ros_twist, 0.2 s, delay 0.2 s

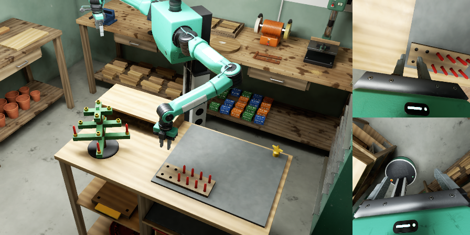R 462 -279 368, 0 0 -100, 0 -100 0, 110. L 398 678 150, 1 -1 -100, -66 75 -1, 28. Base. Camera 881 1820 1319, -33 -71 -62, -91 41 2

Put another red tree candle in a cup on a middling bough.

right_twist: {linear: {x: 0.000, y: 0.000, z: 0.000}, angular: {x: 0.00, y: 0.00, z: 0.00}}
right_gripper: {position: 0.110}
left_twist: {linear: {x: -0.100, y: 0.157, z: -0.044}, angular: {x: -0.01, y: 0.01, z: 0.66}}
left_gripper: {position: 0.028}
cmd_vel: {linear: {x: 0.000, y: 0.000}, angular: {z: 0.00}}
